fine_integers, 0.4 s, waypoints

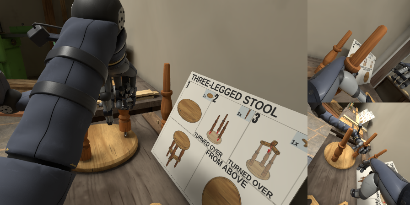R 405 -205 242, 0 0 -100, 50 87 0, 60, tips 15 9 124, 24 84 126, 6 84 125, -10 40 66, -22 39 60. L 512 -40 184, -25 -96 -12, -95 27 -16, 51, tips 26 32 113, 20 -37 71, 6 -32 74, -8 -25 77, -19 -27 89. Base. Camera 260 -635 437, 47 80 -37, 86 -51 -2
40460,-20466,24210,8145,30316,44,6048,1513,900,12434,2364,8449,12565,616,8447,12515,-1008,4017,6640,-2152,3908,5967,51194,-4004,18352,9911,-15205,10842,5147,2563,3182,11330,1987,-3735,7051,586,-3193,7391,-824,-2506,7667,-1946,-2665,8918,0,0,0

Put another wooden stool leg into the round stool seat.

40489,-20476,24216,8144,30315,44,6032,1528,878,12427,2378,8469,12561,600,8493,12535,-1019,4000,6586,-2128,3920,5980,51135,-3980,17846,9927,-15226,10831,5088,765,2982,11330,1983,-3944,6576,560,-3242,6452,-800,-2567,7224,-1736,-2640,8856,0,1,-13
